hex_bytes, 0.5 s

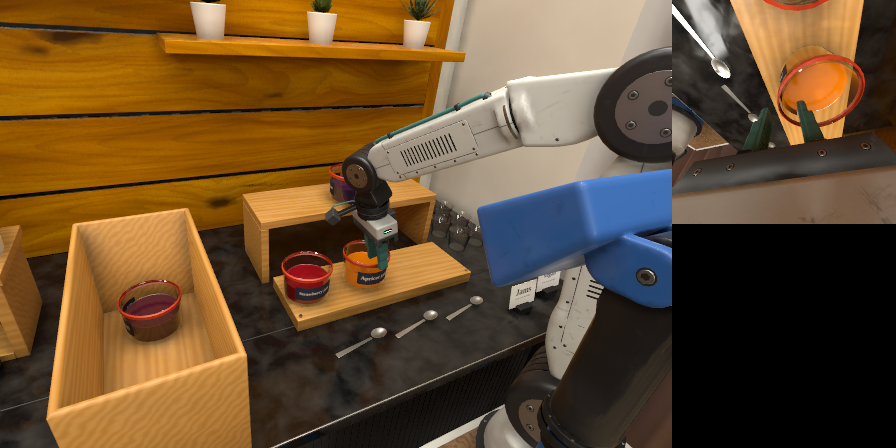R 127 467 709, 21 97 9, -42 0 91, 36. Camera 586, 4 48 88, 100 -7 0

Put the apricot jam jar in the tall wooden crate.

8357F68DC800800800FFF
